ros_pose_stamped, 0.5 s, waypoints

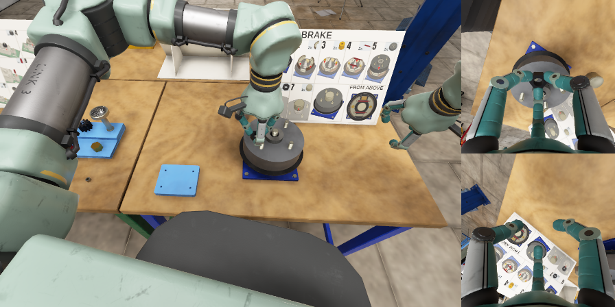R 553 -327 165, 41 -9 -91, -26 94 -21, 56, tips 0 -36 146, 31 18 146, -31 18 147. L 453 29 166, -1 0 -100, 30 95 0, 22, tips 0 19 146, 16 -9 146, -17 -9 146. Base. Head 13 54. Camera 98 15 564, 57 13 -81, 22 -97 0
right_pose: {position: {x: 0.5525, y: -0.3269, z: 0.1652}, orientation: {x: -0.152, y: 0.964, z: -0.077, w: 0.202}}
right_gripper: {position: 0.0561}
right_thumb: {thumb_x: 0.0000, thumb_y: -0.0359, thumb_z: 0.1462}
right_index: {index_x: 0.0314, index_y: 0.0181, index_z: 0.1464}
right_middle: {middle_x: -0.0312, middle_y: 0.0181, middle_z: 0.1466}
left_pose: {position: {x: 0.4530, y: 0.0285, z: 0.1663}, orientation: {x: -0.154, y: -0.988, z: -0.002, w: 0.003}}
left_gripper: {position: 0.0218}
left_thumb: {thumb_x: 0.0000, thumb_y: 0.0192, thumb_z: 0.1458}
left_index: {index_x: 0.0163, index_y: -0.0091, index_z: 0.1462}
left_middle: {middle_x: -0.0166, middle_y: -0.0090, middle_z: 0.1460}
base: {forward: 0.0000, left: 0.0000, turn_left: 0.000}
head: {pan: 0.224, tilt: 0.939}

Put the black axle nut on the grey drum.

right_pose: {position: {x: 0.5524, y: -0.3267, z: 0.1654}, orientation: {x: -0.152, y: 0.964, z: -0.077, w: 0.202}}
right_gripper: {position: 0.0559}
right_thumb: {thumb_x: 0.0000, thumb_y: -0.0360, thumb_z: 0.1462}
right_index: {index_x: 0.0313, index_y: 0.0175, index_z: 0.1464}
right_middle: {middle_x: -0.0310, middle_y: 0.0183, middle_z: 0.1465}
left_pose: {position: {x: 0.5078, y: -0.0154, z: 0.1636}, orientation: {x: 0.164, y: -0.986, z: -0.001, w: -0.002}}
left_gripper: {position: 0.0071}
left_thumb: {thumb_x: 0.0000, thumb_y: 0.0101, thumb_z: 0.1416}
left_index: {index_x: 0.0034, index_y: -0.0022, index_z: 0.1393}
left_middle: {middle_x: -0.0035, middle_y: -0.0019, middle_z: 0.1390}
